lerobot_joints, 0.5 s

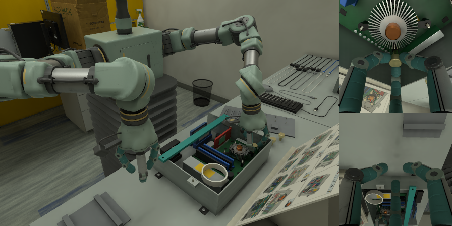R joints 115 51 -109 100 -109 106 42, 491 -303 187, 0 0 -100, -87 49 0, 32, tips 0 -24 147, 21 12 147, -21 12 147. L joints 107 17 -126 86 -104 75 -154, 585 134 65, 17 13 -98, -94 31 -12, 18, tips 0 16 145, 14 -10 145, -16 -8 147. Torso joints 310. Base. Camera 833 -525 587, -62 59 -51, 70 72 -2
{"right_j1.pos": 115.2, "right_j2.pos": 51.1, "right_j3.pos": -109.4, "right_j4.pos": 100.3, "right_j5.pos": -108.6, "right_j6.pos": 106.3, "right_j7.pos": 41.8, "right_grip.pos": 23, "right_thumb_x.pos": 0.0, "right_thumb_y.pos": -24.2, "right_thumb_z.pos": 146.8, "right_index_x.pos": 20.9, "right_index_y.pos": 11.9, "right_index_z.pos": 146.9, "right_middle_x.pos": -20.9, "right_middle_y.pos": 12.4, "right_middle_z.pos": 146.9, "left_j1.pos": 107.3, "left_j2.pos": 17.4, "left_j3.pos": -125.9, "left_j4.pos": 86.4, "left_j5.pos": -104.2, "left_j6.pos": 75.3, "left_j7.pos": -153.8, "left_grip.pos": 13, "left_thumb_x.pos": 0.0, "left_thumb_y.pos": 16.4, "left_thumb_z.pos": 144.8, "left_index_x.pos": 13.5, "left_index_y.pos": -9.9, "left_index_z.pos": 145.5, "left_middle_x.pos": -15.7, "left_middle_y.pos": -8.0, "left_middle_z.pos": 147.0, "t1.pos": 309.7, "forward.pos": 0.0, "left.pos": 0.0, "turn_left.pos": 0.0}

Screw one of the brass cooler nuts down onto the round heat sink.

{"right_j1.pos": 115.2, "right_j2.pos": 51.2, "right_j3.pos": -109.4, "right_j4.pos": 100.4, "right_j5.pos": -108.6, "right_j6.pos": 106.3, "right_j7.pos": 41.9, "right_grip.pos": 23, "right_thumb_x.pos": 0.0, "right_thumb_y.pos": -24.4, "right_thumb_z.pos": 147.2, "right_index_x.pos": 20.9, "right_index_y.pos": 11.8, "right_index_z.pos": 146.9, "right_middle_x.pos": -20.5, "right_middle_y.pos": 12.3, "right_middle_z.pos": 146.8, "left_j1.pos": 107.3, "left_j2.pos": 17.2, "left_j3.pos": -126.0, "left_j4.pos": 86.4, "left_j5.pos": -104.6, "left_j6.pos": 75.3, "left_j7.pos": -153.3, "left_grip.pos": 18, "left_thumb_x.pos": 0.0, "left_thumb_y.pos": 20.7, "left_thumb_z.pos": 145.4, "left_index_x.pos": 16.2, "left_index_y.pos": -11.4, "left_index_z.pos": 145.8, "left_middle_x.pos": -18.9, "left_middle_y.pos": -10.3, "left_middle_z.pos": 147.4, "t1.pos": 309.7, "forward.pos": 0.0, "left.pos": -0.2, "turn_left.pos": 0.0}
